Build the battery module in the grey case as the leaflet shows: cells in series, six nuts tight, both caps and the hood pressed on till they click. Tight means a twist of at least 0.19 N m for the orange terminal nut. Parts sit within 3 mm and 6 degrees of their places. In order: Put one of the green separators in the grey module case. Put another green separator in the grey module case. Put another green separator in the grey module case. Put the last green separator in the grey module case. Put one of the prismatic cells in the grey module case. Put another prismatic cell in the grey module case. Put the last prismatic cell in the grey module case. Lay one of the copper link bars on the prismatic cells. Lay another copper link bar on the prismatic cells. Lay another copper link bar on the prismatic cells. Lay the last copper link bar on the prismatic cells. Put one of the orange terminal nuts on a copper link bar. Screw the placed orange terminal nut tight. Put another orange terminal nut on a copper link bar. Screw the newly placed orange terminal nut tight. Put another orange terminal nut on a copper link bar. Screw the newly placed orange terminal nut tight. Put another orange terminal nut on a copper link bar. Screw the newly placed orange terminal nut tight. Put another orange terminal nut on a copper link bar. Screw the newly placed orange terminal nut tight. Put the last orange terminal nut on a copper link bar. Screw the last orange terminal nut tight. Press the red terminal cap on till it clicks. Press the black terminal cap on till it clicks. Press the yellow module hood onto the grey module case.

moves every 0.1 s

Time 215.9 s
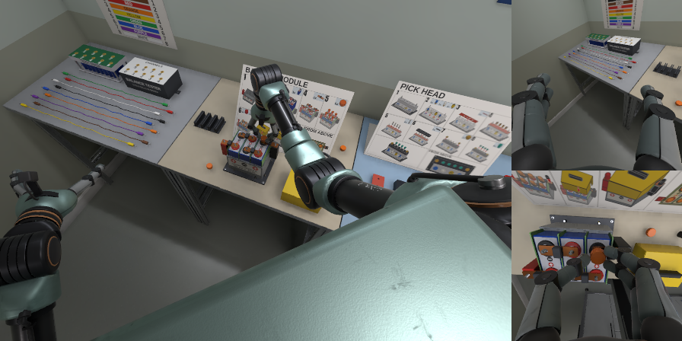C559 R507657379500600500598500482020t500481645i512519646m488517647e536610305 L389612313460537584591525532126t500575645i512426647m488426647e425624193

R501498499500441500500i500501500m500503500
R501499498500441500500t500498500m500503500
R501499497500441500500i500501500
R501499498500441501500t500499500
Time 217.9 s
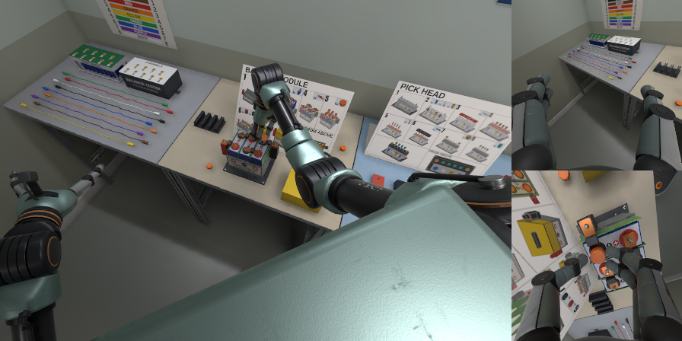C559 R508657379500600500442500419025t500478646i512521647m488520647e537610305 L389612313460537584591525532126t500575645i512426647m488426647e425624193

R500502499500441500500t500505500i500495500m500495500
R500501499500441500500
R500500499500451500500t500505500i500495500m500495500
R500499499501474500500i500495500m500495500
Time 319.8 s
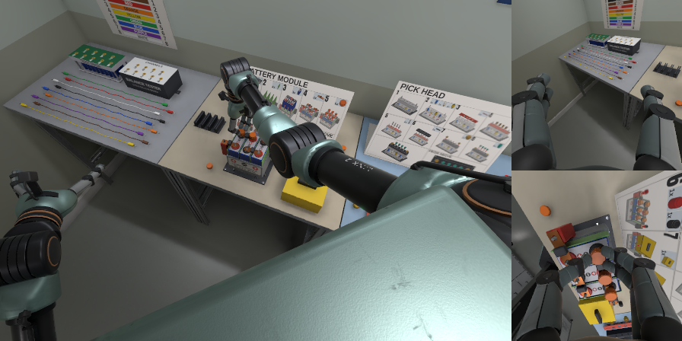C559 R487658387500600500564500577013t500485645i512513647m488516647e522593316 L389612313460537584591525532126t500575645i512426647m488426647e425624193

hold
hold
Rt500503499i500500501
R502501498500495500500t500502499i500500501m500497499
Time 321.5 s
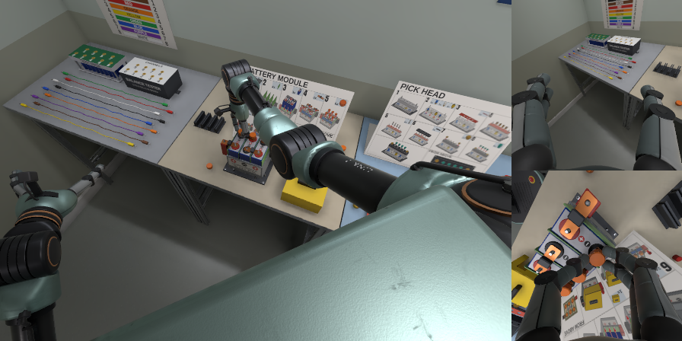C559 R487659387500600500461500592017t500481646i512516647m488515647e522594315 L389612313460537584591525532126t500575645i512426647m488426647e425624193

Rt500528486i500479491m500481491
Rt500529485i500479491m500479491
Rm500480491
Rt500529484i500478490m500478490
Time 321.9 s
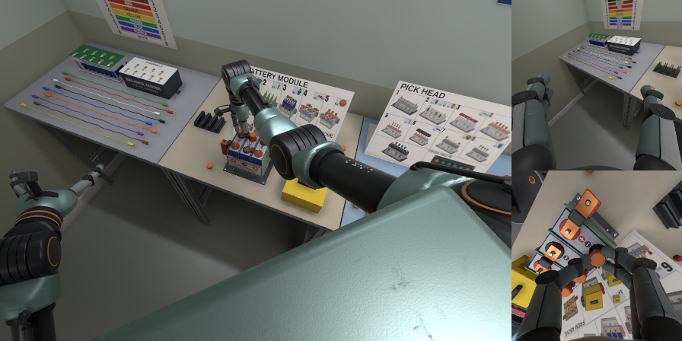C559 R487660387500600500462500592013t500484645i512514646m488514646e522594315 L389612313460537584591525532126t500575645i512426647m488426647e425624193

Rt500531483i500476489m500476489
hold
Rt500531482m500477489
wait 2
R501498499500519500500
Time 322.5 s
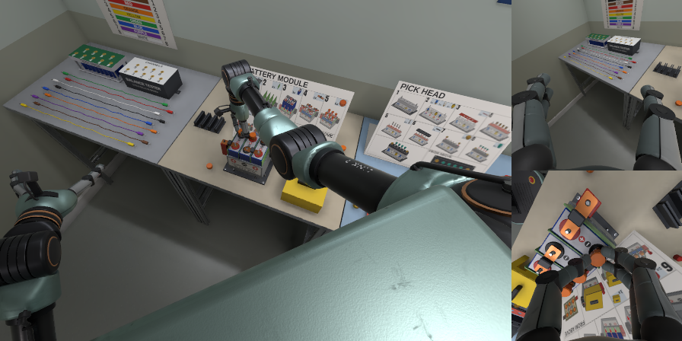C559 R487660387500600500462500592013t500484645i512514646m488514646e522594315 L389612313460537584591525532126t500575645i512426647m488426647e425624193

R500498499500537500500
R500498499500544500500
R500498499500541500500
R501498499500532500500
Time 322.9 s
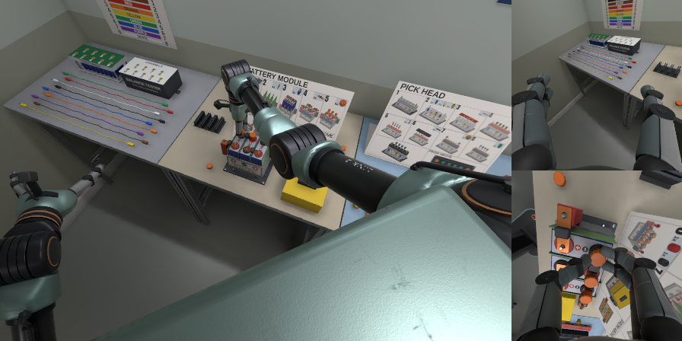C559 R487660387501600500515500599012t500484645i512514646m488514646e522594315 L389612313460537584591525532126t500575645i512426647m488426647e425624193

R501498499500522500500
R501498499500512500500
hold
hold
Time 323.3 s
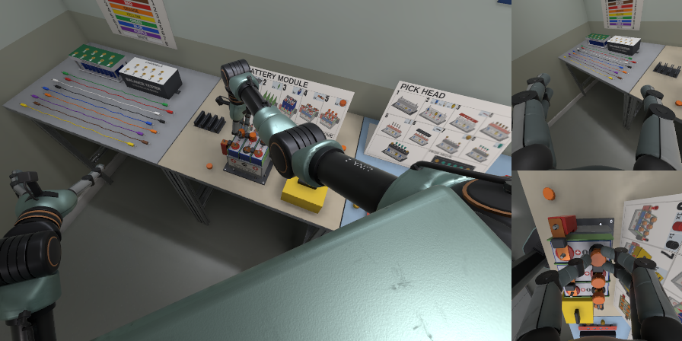C559 R487660387501600500535500594012t500485644i512514646m488514646e522593315 L389612313460537584591525532126t500575645i512426647m488426647e425624193

R501498499500501500500t500523488i500482492m500482492
Rt500508497i500494498m500494498
R501499500t500499500i500501500m500501500
Rt500498500i500502500m500502500
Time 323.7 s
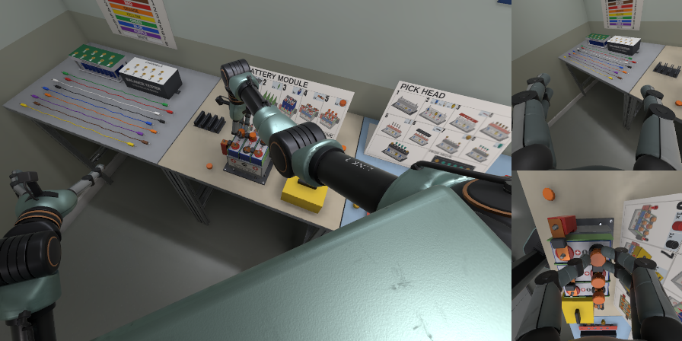C559 R487660387501600500536500593015t500483645i512514646m488515646e522593316 L389612313460537584591525532126t500575645i512426647m488426647e425624193

R501499499t500498500i500503500m500503500
Rt500498500i500504500m500503500
Rm500503500
Rt500498499
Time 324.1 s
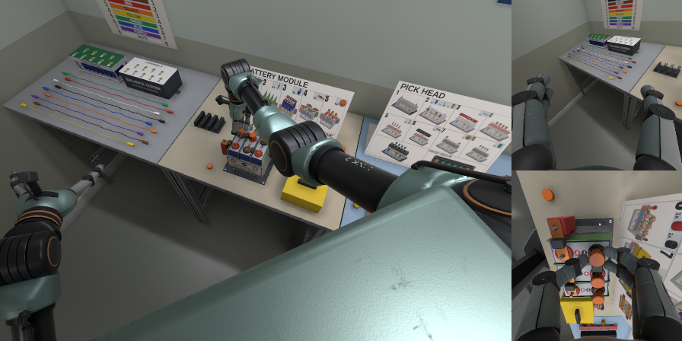C559 R487659387501600500536500593022t500480645i512518646m488518646e522593316 L389612313460537584591525532126t500575645i512426647m488426647e425624193

Rt500499499
Ri500502500m500501500
Rt500500501m500502500
Rt500499501i500502500
R501498498
R501492498
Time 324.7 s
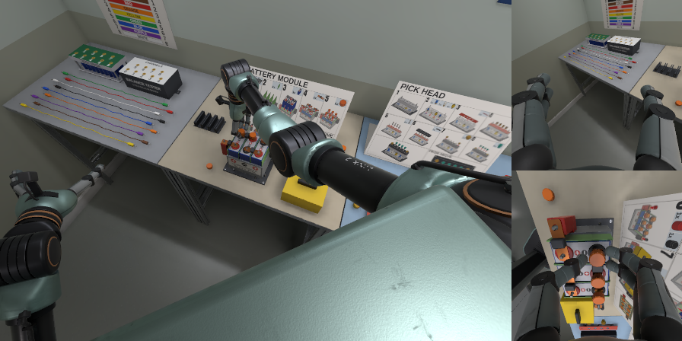C559 R487659387501600500536500593026t500478645i512521646m488521646e522593316 L389612313460537584591525532126t500575645i512426647m488426647e425624193

R501485499t500497500i500503500m500502500
R503476499501499501500
R507472498501496501500m500502500
R521473496502488500500
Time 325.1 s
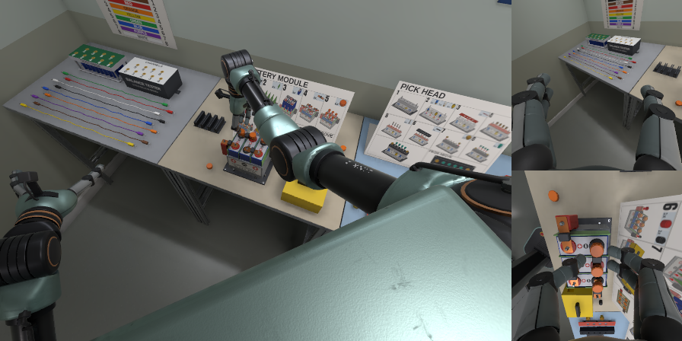C559 R488651387500600501534499594031t500475645i512523646m488523646e523595314 L389612313460537584591525532126t500575645i512426647m488426647e425624193

R536476495503479499500
R549480494504471499500
R556481493505467499500
R558483493505467498500
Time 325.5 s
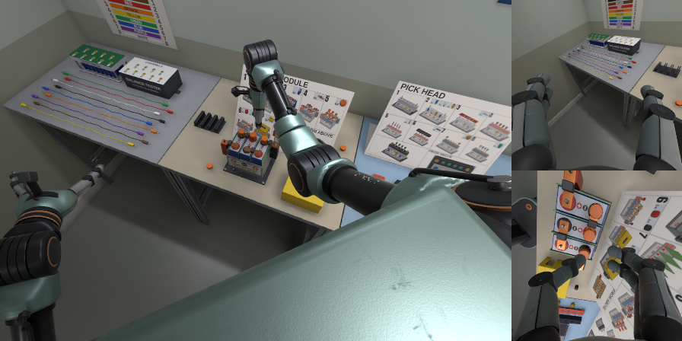C559 R506642385499600507497493600031t500475645i512523646m488523646e535606309 L389612313460537584591525532126t500575645i512426647m488426647e425624193

R559484493506467497500
R559485493507466496500
R557485493507467495500
R553486493505470495500
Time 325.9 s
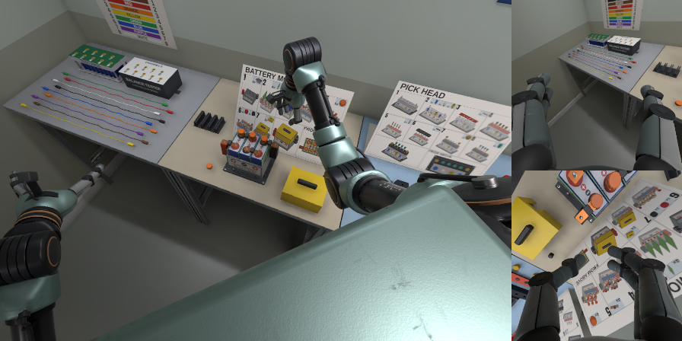C559 R530636382499599517451485586031t500475645i512523646m488523646e557612305 L388612313460537584591525532126t500575645i512426647m488426647e424624193

R546488494502473495500
R534491496501480496500
R524493497501486497500
R512496497501493499500
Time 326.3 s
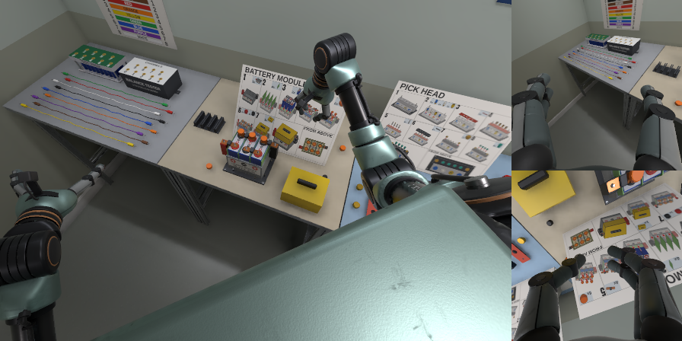C559 R545632381499598520426486566031t500475645i512523646m488523646e574609304 L388612313460537584591525532126t500575645i512426647m488426647e424624193

hold
hold
hold
hold
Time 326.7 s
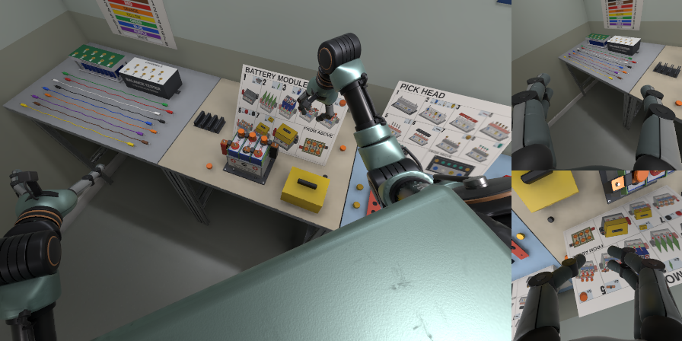C559 R546632380499598520425486564031t500475645i512523646m488523646e576609303 L388612313460537584591525532126t500575645i512426647m488426647e425624193

hold
R500499500
hold
hold
hold
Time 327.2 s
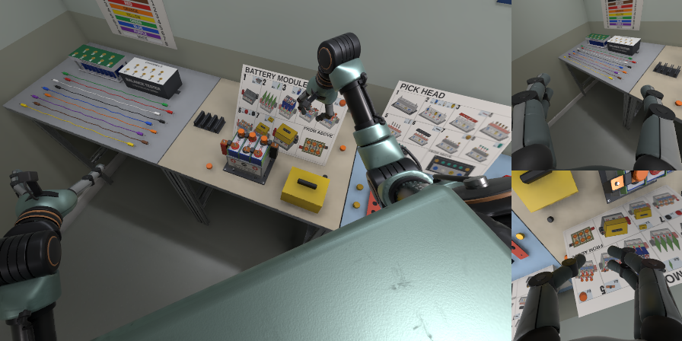C559 R546632381499598520425486564031t500475645i512523646m488523646e576609304 L388612313460537584591525532126t500575645i512426647m488426647e425624193

B498497505
B492487518
B483472536
B476460551
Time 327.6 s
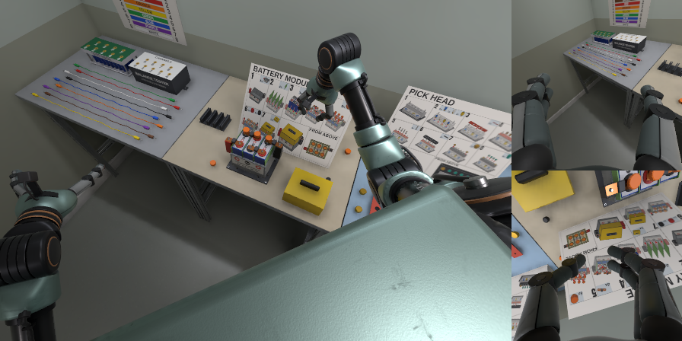C559 R547632380500598520425487564031t500475645i512523646m488523646e579609301 L390613313461537584592525532126t500575645i512426647m488426647e425624194

B473453560
B473452561
B475456557
B481468543
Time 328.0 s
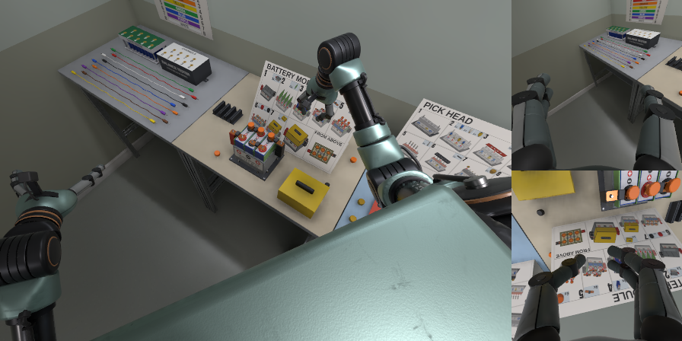C559 R545632381498598520425485564031t500475645i512523646m488523646e573609304 L388611314460536584591526532126t500575645i512426647m488426647e419624196

B489482525
hold
hold
hold
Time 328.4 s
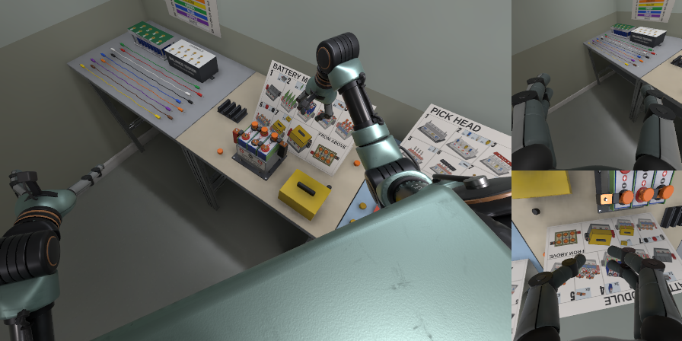C559 R545632381499598520425486564031t500475645i512524646m488523646e576609303 L388612313460537584591525532126t500575645i512426647m488426647e424624193

hold
hold
hold
hold
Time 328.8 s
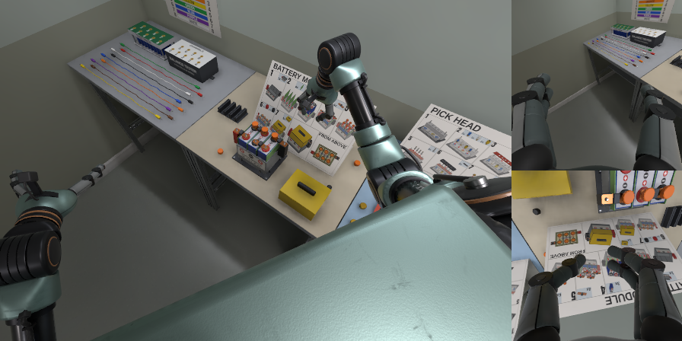C559 R546632381499598520425486564031t500475645i512523646m488523646e575609304 L388612313460537584591525532126t500575645i512426647m488426647e424624193

hold
R497499499
hold
R502498498500499500500
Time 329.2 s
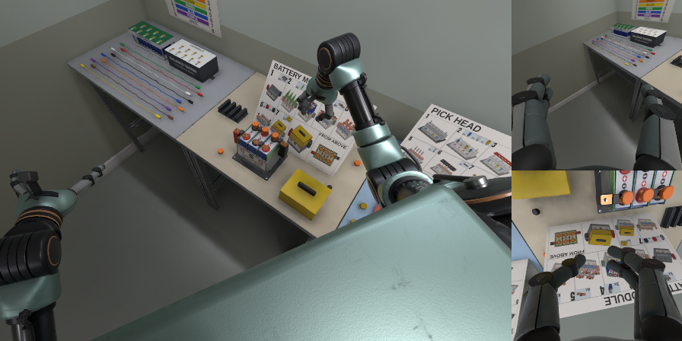C559 R546632381499598520425486564031t500475645i512523646m488523646e576609303 L389612313460537584591525532126t500575645i512426647m488426647e425624193

R512497497500494499500
R523496497499487498500
R535495496498479496500
R545494494497474495500
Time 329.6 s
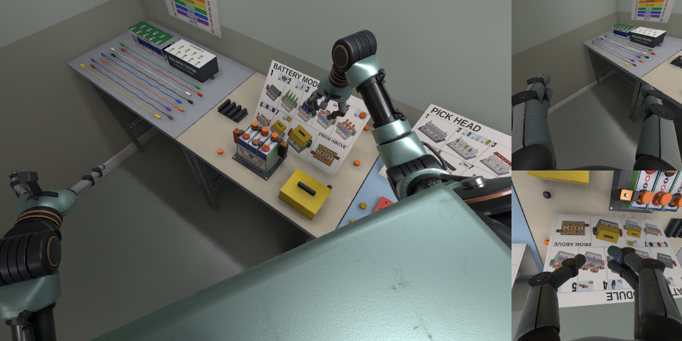C559 R556631380499598518412491546031t500475645i512524646m488523646e585605303 L388612313460537584591525532126t500575645i512426647m488426647e424624193

R552492494497469495500
R556491493497466495500
R557491493496465496500
R556491493495466495500
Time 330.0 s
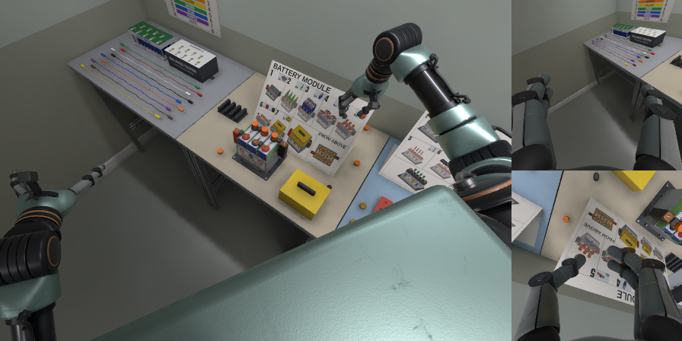C559 R579628377498599512400498500031t500475645i512524646m488523646e607589299 L388612313460537584591525532126t500575645i512426647m488426647e424624193

R556492493493466491500
R552495493491467488500
R545510494492469490500
R535528495494473495500
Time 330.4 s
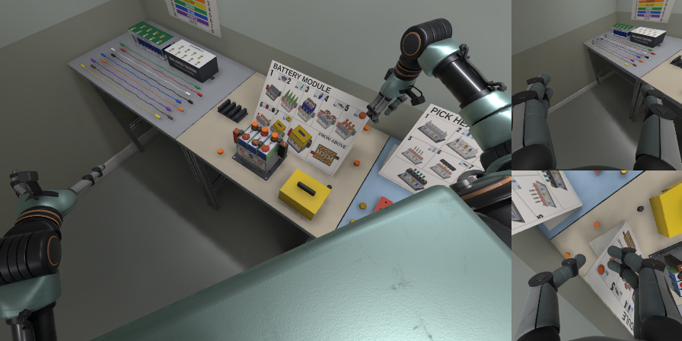C559 R600630375508600502411508456031t500475645i512524646m488523646e615579297 L388612314460537584591525532126t500575645i512426647m488426647e424624193

R523544496498478502500
R509552497502484509500
R502555497503487508500
R500557498502488505500
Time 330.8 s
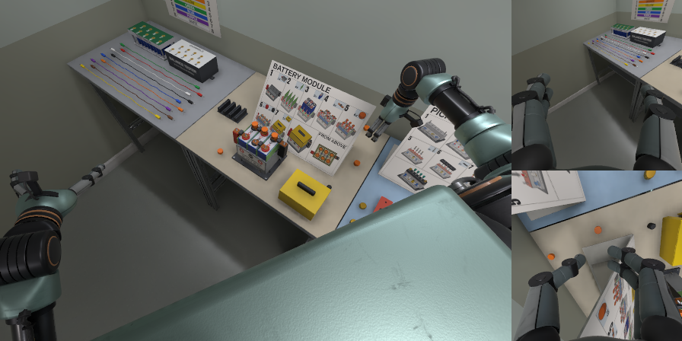C559 R604652374498600504423501436031t500475645i512524646m488523646e614584293 L388612313460537584591525532126t500575645i512426647m488426647e424624193

R499556499500488502500
R498555500500488500500
R498550500500489499500
R499543499500491499500
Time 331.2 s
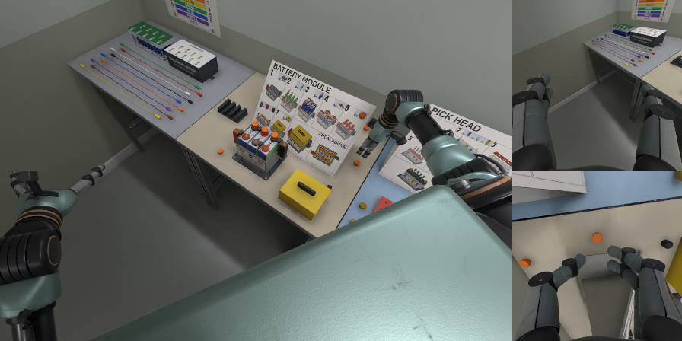C559 R604675374496600502435499424031t500475645i512524646m488523646e603597295 L388612313460537584591525532126t500575645i512426647m488426647e424624193

R499532498500493499500
R499521498500495499500
R499510499
R500503499
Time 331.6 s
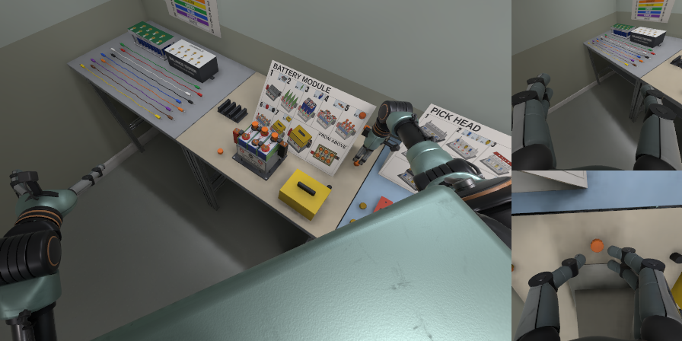C559 R604683374497600502439500420031t500475645i512524646m488523646e597601297 L388612313460537584591525532126t500575645i512426647m488426647e424624193

hold
hold
R501502498
R502507498
R502512498
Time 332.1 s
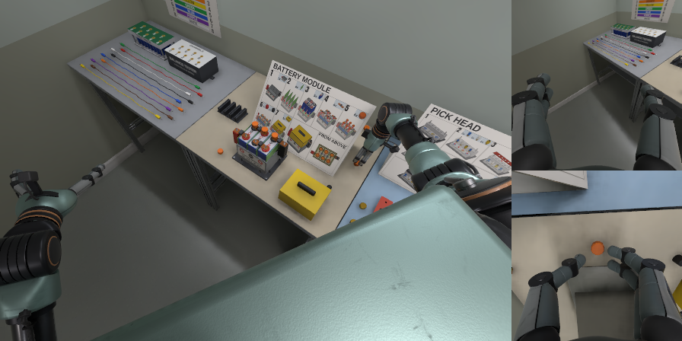C559 R604685374497600502439500421031t500475645i512524646m488523646e596602298 L388612313460537584591525532126t500575645i512426647m488426647e424624193

R502514498
R501514498
R500512499t500504500i500497500m500496500
R500509499i500496500
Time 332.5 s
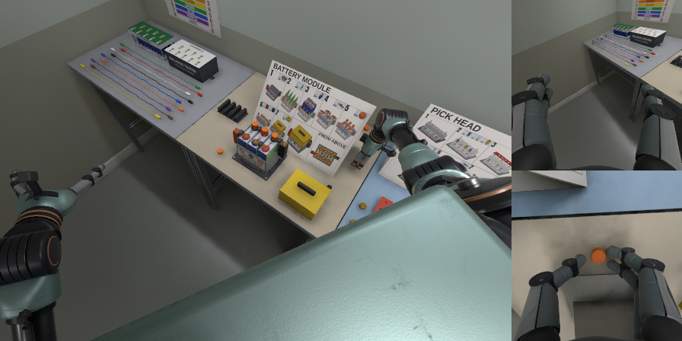C559 R605692374497600502439500421028t500477645i512522646m488522646e592603300 L388612313460537584591525532126t500575645i512426647m488426647e424624193

R499505498t500504500i500496500m500496500
R499502498t500504500i500496500m500496500
Rt500504500i500496500m500496500
Rt500504500i500496500m500496500
